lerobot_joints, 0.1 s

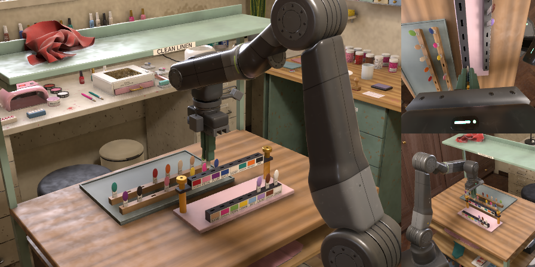R joints -24 26 83 0 70 98, 517 135 154, 1 0 -100, -96 -28 -1, 5. Torso joints 406. Base. Camera -573 523 706, 87 -29 -39, -33 -94 -3
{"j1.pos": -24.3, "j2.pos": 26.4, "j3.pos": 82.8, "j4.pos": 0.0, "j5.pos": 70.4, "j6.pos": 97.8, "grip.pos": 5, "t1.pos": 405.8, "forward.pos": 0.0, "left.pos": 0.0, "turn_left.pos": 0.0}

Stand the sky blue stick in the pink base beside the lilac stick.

{"j1.pos": -20.6, "j2.pos": 23.4, "j3.pos": 89.3, "j4.pos": -0.2, "j5.pos": 67.2, "j6.pos": 94.2, "grip.pos": 0, "t1.pos": 405.7, "forward.pos": -0.1, "left.pos": 0.0, "turn_left.pos": 0.0}
